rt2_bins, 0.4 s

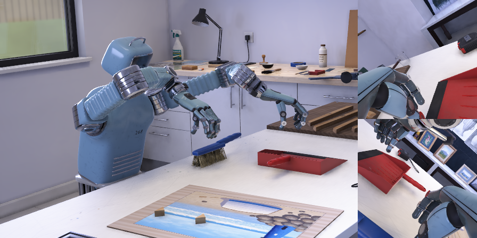R 454 66 122, -5 -1 -100, 100 0 -5, 73, tips 16 44 128, 25 134 127, 6 134 127, -11 135 122, -27 137 106. L 685 276 129, 0 0 -100, -69 -72 0, 42, tips 16 -60 127, 25 -118 127, 7 -118 127, -11 -119 122, -27 -122 106. Camera 1757 -1560 598, -64 74 -20, 76 65 -5

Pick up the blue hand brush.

0 125 161 125 127 129 129 82 128 128 128 128 128 128 128 128 128 128 128 128 128 128 128 128 128 128 128 128 128 156 128 128 128 128 128 128 128 128 128 128 128 128 128 128 128
